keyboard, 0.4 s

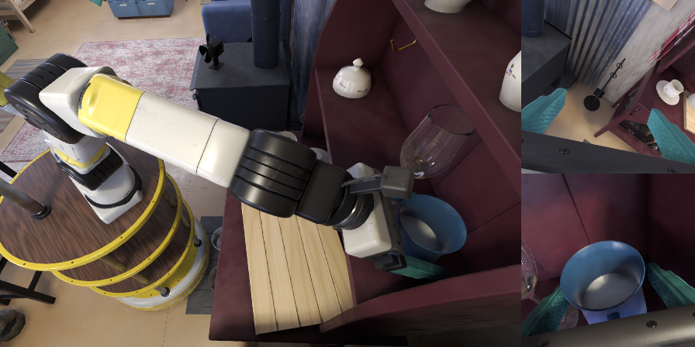R 224 358 143, 84 54 -4, -5 0 -100, 100. L -532 322 943, 76 64 11, 32 -22 -92, 110. Camera 751, -3 82 58, 100 3 0

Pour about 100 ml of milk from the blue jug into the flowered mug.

R> a1 x59
